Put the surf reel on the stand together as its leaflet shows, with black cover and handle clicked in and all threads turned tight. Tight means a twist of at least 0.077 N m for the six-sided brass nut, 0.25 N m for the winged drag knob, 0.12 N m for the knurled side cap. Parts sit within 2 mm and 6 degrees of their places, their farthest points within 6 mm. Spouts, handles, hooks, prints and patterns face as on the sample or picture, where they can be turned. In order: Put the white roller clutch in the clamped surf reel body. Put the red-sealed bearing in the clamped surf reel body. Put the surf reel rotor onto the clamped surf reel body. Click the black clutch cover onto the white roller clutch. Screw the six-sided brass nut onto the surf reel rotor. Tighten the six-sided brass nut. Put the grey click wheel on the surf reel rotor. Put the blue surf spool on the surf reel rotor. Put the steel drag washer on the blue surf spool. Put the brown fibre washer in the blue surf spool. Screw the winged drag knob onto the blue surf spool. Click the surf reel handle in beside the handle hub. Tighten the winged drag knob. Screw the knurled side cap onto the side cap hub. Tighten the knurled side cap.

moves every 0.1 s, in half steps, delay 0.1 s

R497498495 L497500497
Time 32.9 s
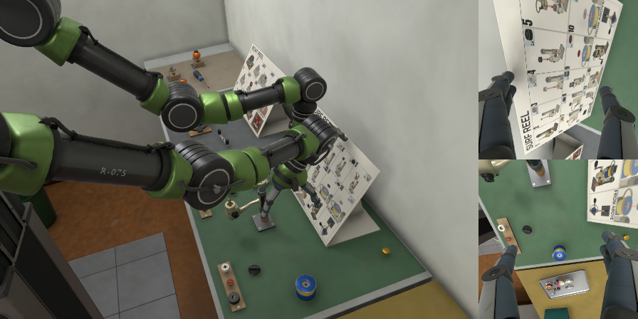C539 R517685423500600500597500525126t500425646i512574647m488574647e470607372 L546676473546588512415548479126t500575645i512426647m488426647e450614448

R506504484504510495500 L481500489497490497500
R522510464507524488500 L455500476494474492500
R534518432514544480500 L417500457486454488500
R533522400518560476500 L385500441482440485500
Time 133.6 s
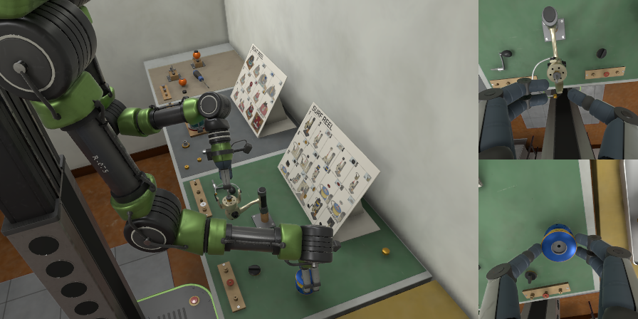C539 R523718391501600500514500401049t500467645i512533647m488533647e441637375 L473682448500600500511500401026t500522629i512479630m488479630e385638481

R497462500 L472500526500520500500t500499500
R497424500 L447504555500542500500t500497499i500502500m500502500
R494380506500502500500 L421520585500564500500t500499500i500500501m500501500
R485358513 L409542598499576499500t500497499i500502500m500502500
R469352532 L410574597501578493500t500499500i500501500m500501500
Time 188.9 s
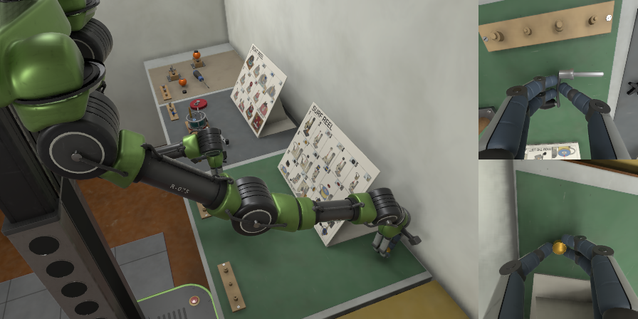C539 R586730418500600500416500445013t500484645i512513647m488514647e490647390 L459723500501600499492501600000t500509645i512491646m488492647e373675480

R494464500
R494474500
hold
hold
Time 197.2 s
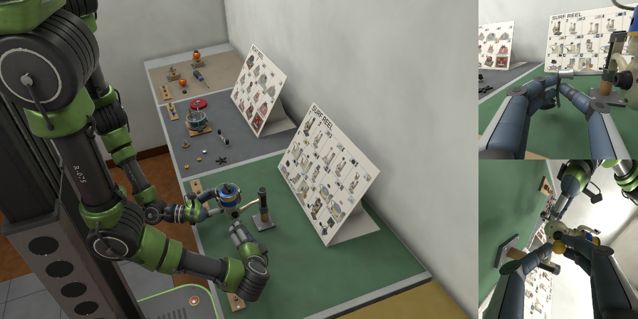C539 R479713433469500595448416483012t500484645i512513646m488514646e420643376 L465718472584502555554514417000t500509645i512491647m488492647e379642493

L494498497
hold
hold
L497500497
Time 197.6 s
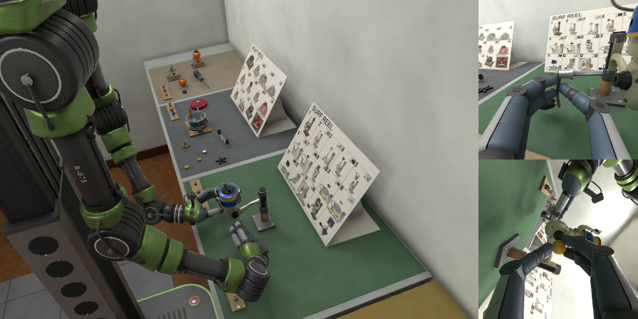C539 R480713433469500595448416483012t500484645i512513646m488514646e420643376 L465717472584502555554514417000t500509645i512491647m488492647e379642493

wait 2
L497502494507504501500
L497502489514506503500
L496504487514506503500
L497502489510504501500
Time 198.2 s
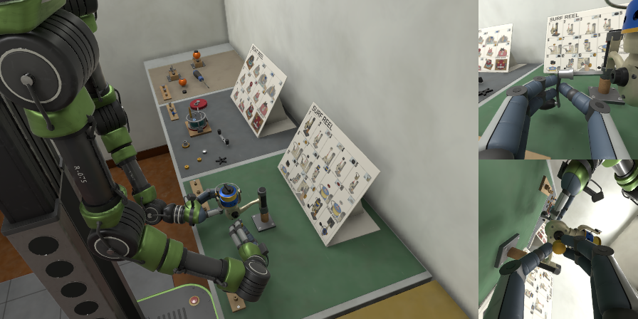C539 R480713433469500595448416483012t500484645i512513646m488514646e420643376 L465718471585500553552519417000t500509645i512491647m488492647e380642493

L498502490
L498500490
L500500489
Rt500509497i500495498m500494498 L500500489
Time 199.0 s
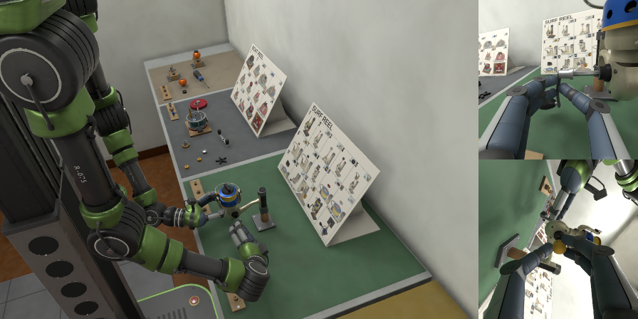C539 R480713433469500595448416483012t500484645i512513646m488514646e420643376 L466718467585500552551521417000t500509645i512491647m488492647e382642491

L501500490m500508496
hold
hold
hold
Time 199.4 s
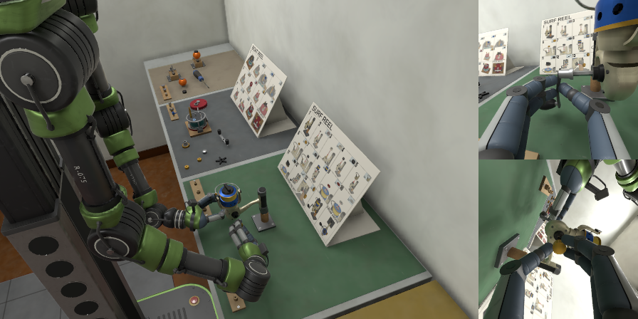C539 R480713433469500595448416483012t500484645i512513646m488514646e420643376 L466718466585499552551521417000t500509645i512491647m488492647e382642490

Lt500490496i500510496m500510496
L497500494t500481490i500517492m500517492
L498500490t500472482i500524487m500524486
L500500486
L503500486i500524487
L504500484t500474484
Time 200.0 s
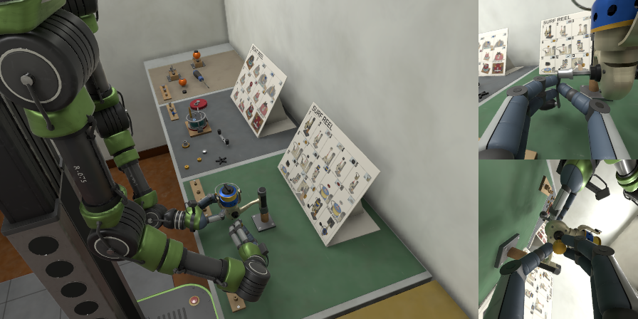C539 R480713433469500595448416483012t500484645i512513646m488514646e420643376 L467718465585499552551521417000t500507644i512491646m488492646e383642489

L503498483
L503498483
L501500484
L503500486
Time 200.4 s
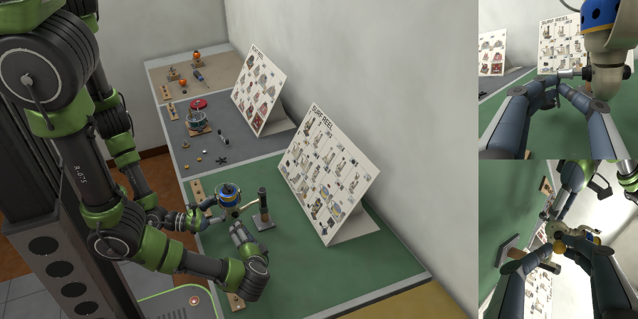C539 R480713433469500595448416483012t500484645i512513646m488514646e420643376 L468718462585499552551521417000t500507644i512491646m488492646e384643487

L501500487
L501500487
L501500484
L501500484
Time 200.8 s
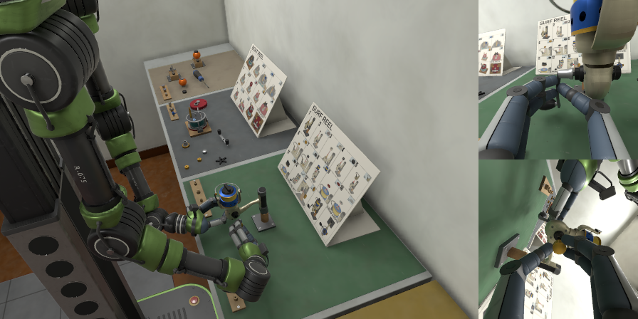C539 R480713433469500595448416483012t500484645i512513646m488514646e420643376 L468718461585499552551521417000t500507644i512491646m488492646e386643486

L504498482
L504498479t500476485i500526485m500526485
L507498476t500478487i500527485
L507498473
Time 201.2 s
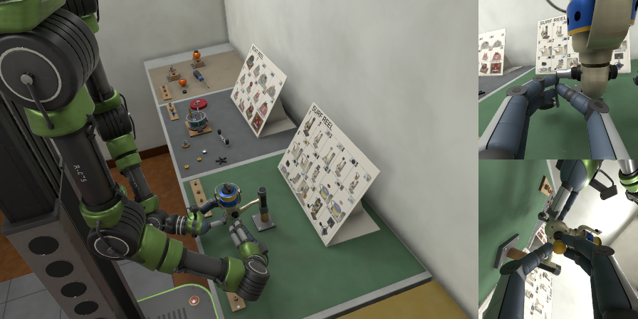C539 R479713433468501595448416483012t500484645i512513646m488514646e420643376 L468718460585500553552521417000t500504643i512489647m488491647e386643485

L508498472t500482489i500530483m500528484
L509498470t500481487i500527485m500526486
L511496466
hold
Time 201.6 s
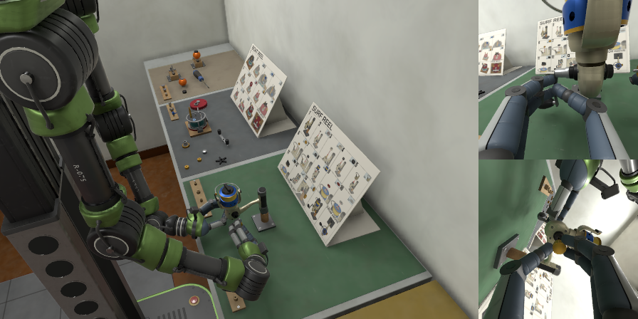C539 R479713433468501595448416483012t500484645i512513646m488514646e420643376 L468719459585499553552521417000t500498640i512486648m488488648e387643483

L509496470t500484489i500530485
hold
hold
L507496479t500494496
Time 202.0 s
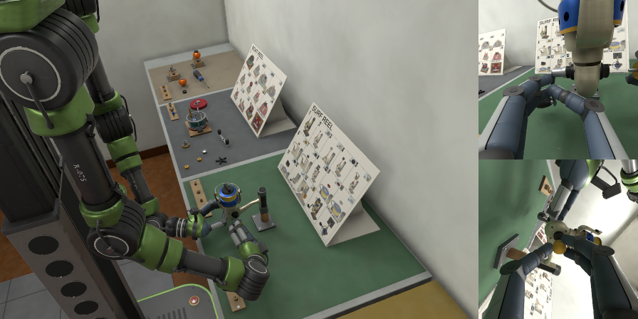C539 R479713433468501595448416483012t500484645i512513646m488514646e420643376 L468719458584500554552521418000t500486633i512484649m488486648e388643482

L505496483t500499500m500530485
L503496491
L501496499
L501496499t500498499
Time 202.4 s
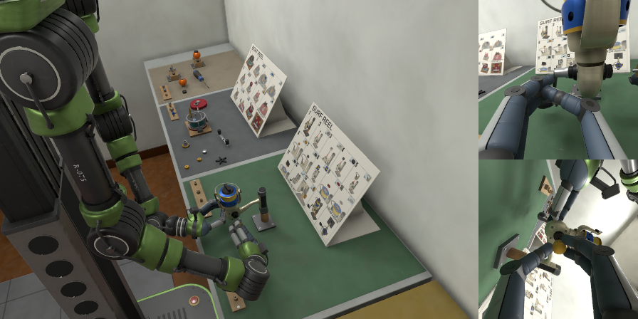C539 R479713433469501595448416483012t500484645i512513646m488514646e420643376 L468718459585499553552521417000t500486633i512488648m488490647e387643484

L501498496t500496498i500527486m500527486
Lt500497499i500524488m500523488
L501500490t500502502i500518491m500518492
Lt500506505i500513494m500512495
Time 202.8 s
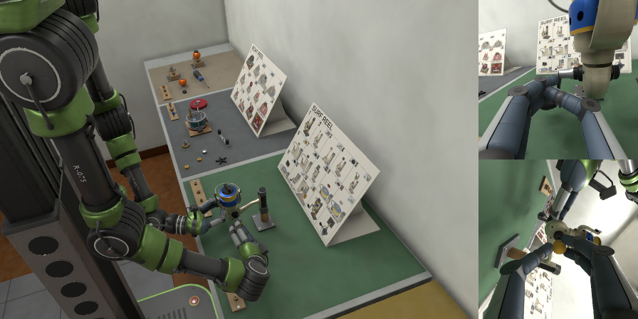C539 R480713433469501595448416483012t500484645i512513646m488514646e420643376 L468718461585499553552521417000t500487634i512492646m488494646e386643485

Lt500512507i500508497m500507498
Lt500516509i500503499m500502500
Lt500516509
L501498493i500503499
L500498500m500503499
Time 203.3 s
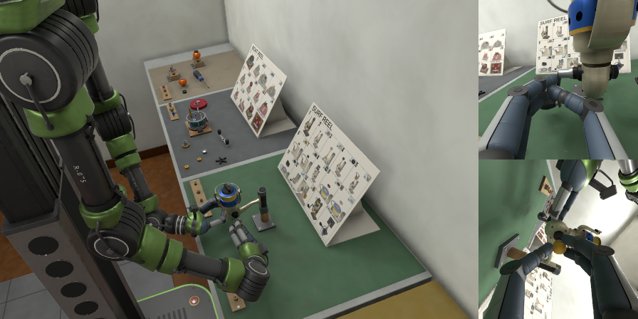C539 R479713433469501595448416483012t500484645i512513646m488514646e420643376 L468718460585499553551521417000t500494638i512491647m488492647e386643485

L499498504t500502501i500512495m500511495
L497500506t500492495i500520490m500519490
L499500504t500485490i500524486m500524486
Lt500486491m500522487
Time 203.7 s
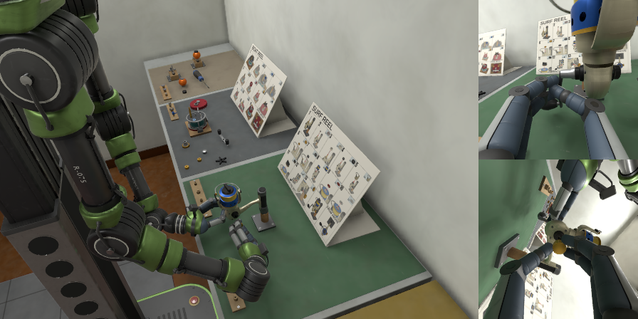C539 R480713433469500595448416483012t500484645i512513646m488514646e420643376 L468718461585500552551521417000t500494638i512495646m488496646e385643487

Li500521488
hold
hold
L493500496
L487500496
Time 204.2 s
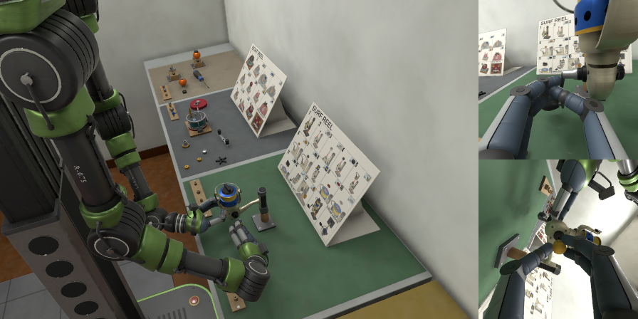C539 R480713433469501595448416483012t500484645i512513646m488514646e420643376 L468718462585499552551521417000t500493637i512496645m488497645e385643487

L483500495t500492496i500516492m500516492
L483500495t500497499i500511495m500510495
L486502497t500503502i500506498m500505498
Lt500508504i500501500m500501500
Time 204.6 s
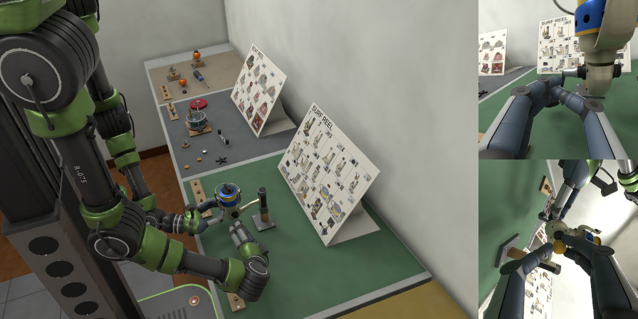C539 R480713433469500595448416483012t500484645i512513646m488514646e420643376 L465718461585499552551521417000t500494638i512496646m488498646e385643488

Lt500511505i500498501m500498501
Lm500498501
hold
Lm500498501
L497500497t500510504i500497501m500497501
Lt500514504i500493501m500492501
L499500496t500519505i500489502m500488502
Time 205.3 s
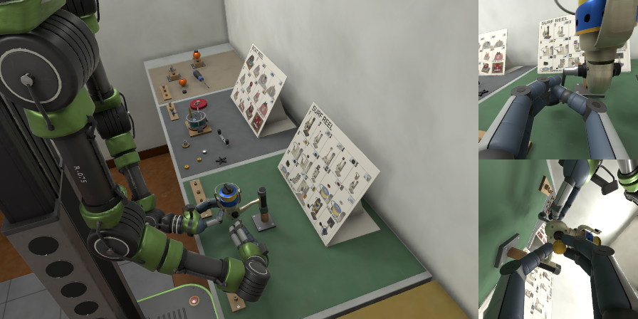C539 R480713433469500595448416483012t500484645i512513646m488514646e420643376 L465718461585499552551521417000t500501640i512494647m488496647e385643487

L498500493t500517504i500489501m500487501
L500500492t500509502m500492501
L503500491i500497500m500497500
L507500496t500500501
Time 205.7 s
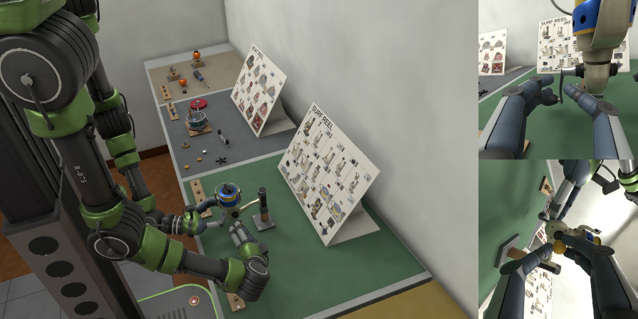C539 R480713433469500595448416483012t500484645i512513646m488514646e420643376 L466718460585499552551521417016t500517644i512484648m488484648e385643487

L514500500i500501499m500501499
L514500505
L510500507
L504498507t500501501
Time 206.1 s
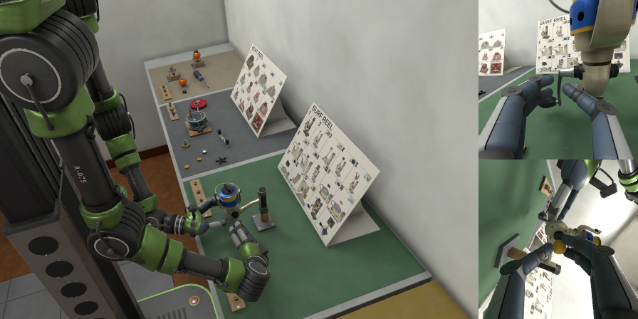C539 R480713433469500595448416483012t500484645i512513646m488514646e420643376 L467718461585500552551521417013t500515644i512485647m488485647e385643486

L503498506t500501502
L500498506
hold
Lt500501501
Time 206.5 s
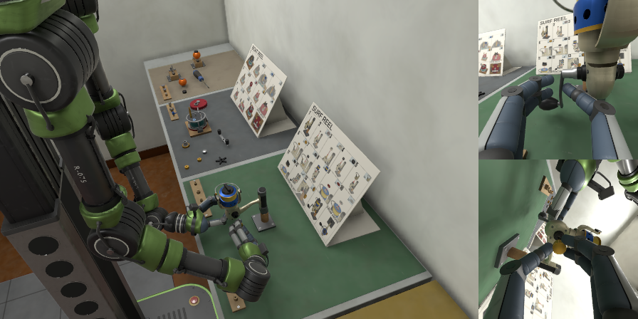C539 R480713433469500595448416483012t500484645i512513646m488514646e420643376 L468718462586499552551521416014t500516646i512485647m488485647e385643487

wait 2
L496500501
L494500503
L492500503t500500499
Lt500499499
hold
Lt500497499
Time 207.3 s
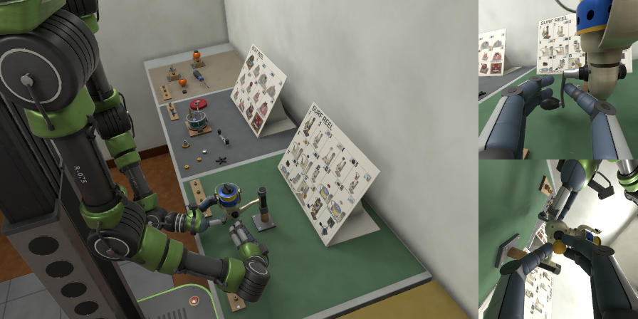C539 R480713433469500595448416483012t500484645i512513646m488514646e420643376 L467718462585499552551521417015t500518646i512485647m488485647e384643487

Lt500496498
hold
L496502501
Lt500495498
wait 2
R495500511 L494500497t500495499
R492500526 L490500493t500494499
R489500531 L474498486
R491500530 L456492488t500495498
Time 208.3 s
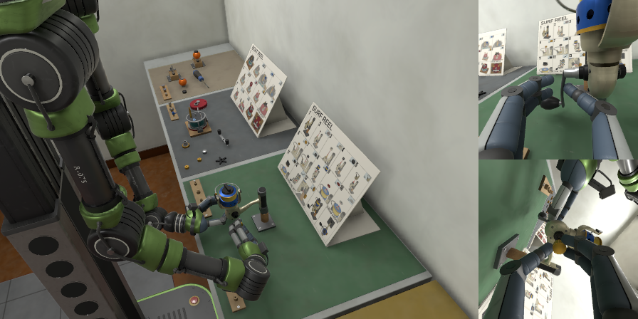C539 R479713435469500595448416483012t500484645i512513646m488514646e420643375 L467718462585500552551521417014t500516646i512485647m488485647e385643487

R491500521 L441482504
R493500516 L434470522t500501500
R493500513 L436464541t500503501
R495500511 L441462546
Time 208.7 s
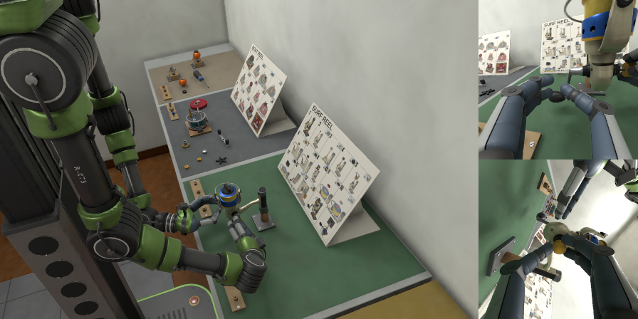C539 R478713439468500595448416483012t500484645i512513646m488514646e419643375 L458715463585500552551521417010t500512644i512485647m488485647e383641498

R496500510 L458474535t500503501
R496500507 L478486517
hold
hold
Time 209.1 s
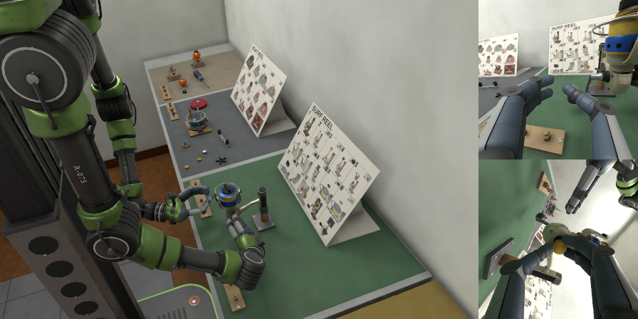C539 R477713440469501595448416483012t500485645i512514646m488514646e419643375 L452711468586500552551521416013t500516645i512485647m488485647e384639506

hold
hold
hold
hold
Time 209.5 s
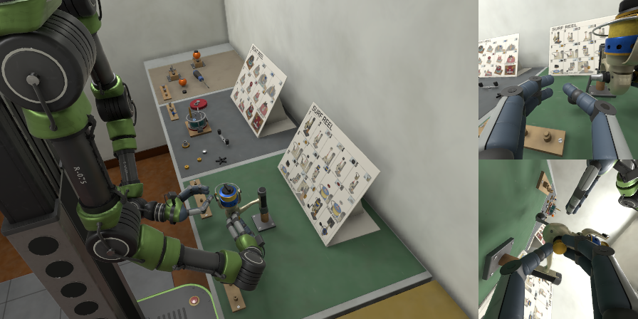C539 R477713440469500595448416483012t500485645i512514646m488514646e419643375 L452711468585499552551521417014t500516645i512485647m488485647e384639506

L494502500
hold
hold
L494500500
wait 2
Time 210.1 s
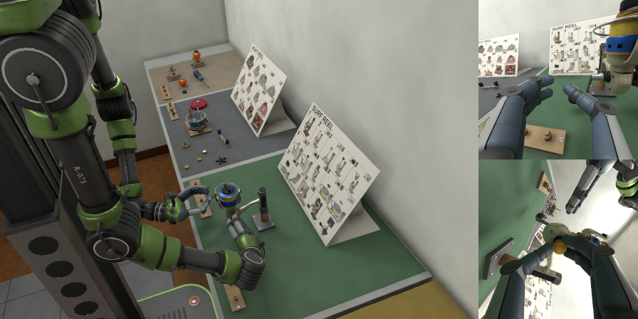C539 R477713440469500595448416483012t500485645i512514646m488514646e419643375 L451711468585499552551521417014t500516645i512485647m488485647e384639506

hold
R497498503488500541500
R496498504475500581500
R497498503463500617500
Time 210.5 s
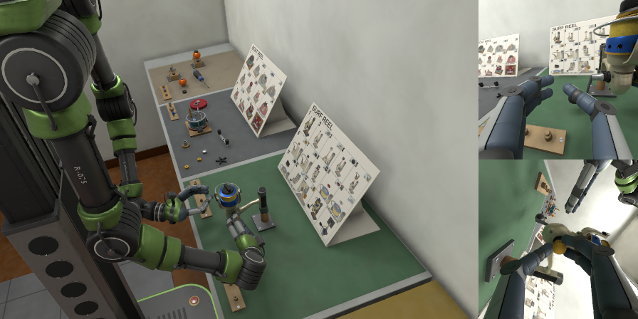C539 R477713440469499595464407488012t500484645i512513646m488514646e421643375 L451711469585499552551521417014t500516645i512485647m488485647e384639506

R497500503456500630500
R497500503454498634500t500509496i500496499
R497498503456498627500
R497498503468498591500
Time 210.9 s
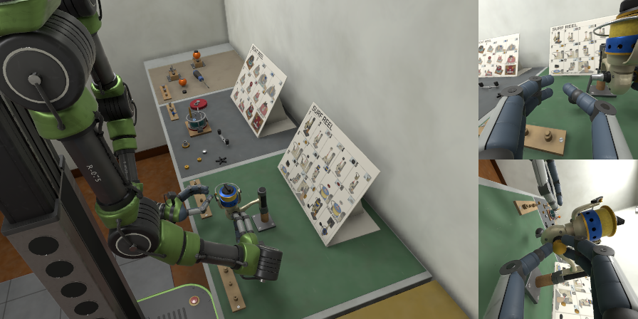C539 R477713440469499595537408511012t500485644i512513646m488514646e434642377 L451711469585499552551521417014t500516645i512485647m488485647e384639506

hold
hold
hold
hold
